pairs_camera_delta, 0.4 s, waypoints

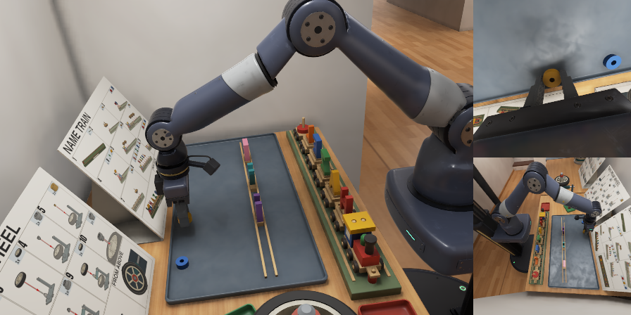R -119 133 880, 10 85 53, 13 51 -85, 31. Base. Camera 601, -10 -85 -52

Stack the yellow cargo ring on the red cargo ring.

position x=+88 y=-106 z=+56 rotation rx=-0.1 ry=+0.4 rz=+0.4 grip=-9 | base forward=+0 left=+0 turn_left=+0.0
